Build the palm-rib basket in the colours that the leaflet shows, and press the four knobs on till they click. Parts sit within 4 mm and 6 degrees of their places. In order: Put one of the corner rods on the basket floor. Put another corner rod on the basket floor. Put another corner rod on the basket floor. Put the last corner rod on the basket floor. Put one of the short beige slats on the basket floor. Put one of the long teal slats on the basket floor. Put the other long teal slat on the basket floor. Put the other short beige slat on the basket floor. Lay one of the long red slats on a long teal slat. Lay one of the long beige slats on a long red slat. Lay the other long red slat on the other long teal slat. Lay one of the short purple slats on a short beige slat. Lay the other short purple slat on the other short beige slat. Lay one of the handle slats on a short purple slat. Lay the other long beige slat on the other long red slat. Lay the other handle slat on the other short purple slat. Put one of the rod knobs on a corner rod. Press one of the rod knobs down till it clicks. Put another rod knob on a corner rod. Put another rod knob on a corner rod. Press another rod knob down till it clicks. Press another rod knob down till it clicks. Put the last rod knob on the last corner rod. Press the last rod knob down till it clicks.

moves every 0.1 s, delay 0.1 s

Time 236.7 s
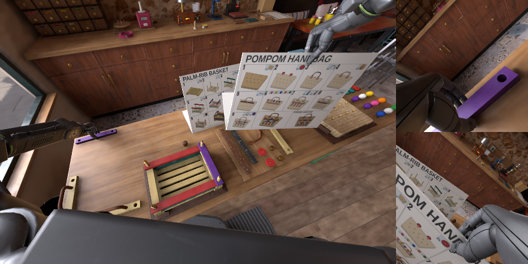C553 R581549358502599490487510599000t514530604i521540605m504539603r490540601l478539591e608519270 L359648358500600500536500407024t513481605i518445605m503444605r490444602l477444592e375560277

Lt501492498i500501499m500501499
Ri497488495l499500500 Lt501488497i500505499m500502499r500502499
Lt501487497r500502499
Lt500488497i500507498m500504499l500501500
Lr500502499
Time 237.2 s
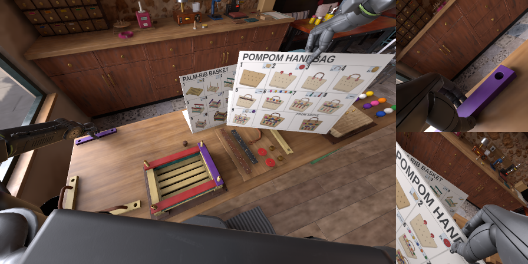C553 R581549358501599490487510599000t514531604i516542605m504538603r490540601l478539591e608519270 L359648358500600500536500407022t513478604i518444605m503444605r490445602l477447592e375560277

hold
hold
L501488499t499488497r500501500
Rt501525488 L503475498500502500500
L513460493500510500500
